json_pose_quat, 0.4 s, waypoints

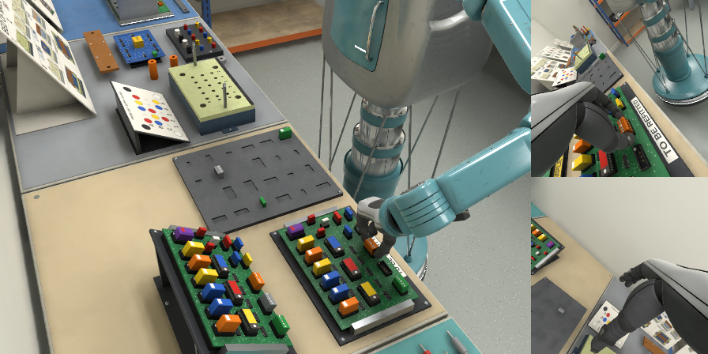R 467 69 392, 0 0 -100, 100 0 0, 96, tips 15 -12 123, 21 106 124, 4 106 125. L 347 445 36, 0 0 -100, -4 100 0, 16, tips 15 -25 124, 16 -69 125, 6 -45 63. Base. Camera 806 944 780, -32 -67 -67, -91 42 1
{"right": {"position": [0.467, 0.069, 0.392], "rotation": [0.000, -0.707, -0.707, 0.000], "gripper": 0.096, "thumb": [0.015, -0.012, 0.123], "index": [0.021, 0.106, 0.124], "middle": [0.004, 0.106, 0.125]}, "left": {"position": [0.347, 0.445, 0.036], "rotation": [0.002, 0.018, -1.000, -0.001], "gripper": 0.016, "thumb": [0.015, -0.025, 0.124], "index": [0.016, -0.069, 0.125], "middle": [0.006, -0.045, 0.063]}, "base": [0.000, 0.000, 0.000]}

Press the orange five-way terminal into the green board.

{"left": {"position": [0.348, 0.446, 0.042], "rotation": [0.001, 0.018, -1.000, -0.007], "gripper": 0.018, "thumb": [0.015, -0.023, 0.124], "index": [0.015, -0.070, 0.125], "middle": [0.006, -0.044, 0.071]}}
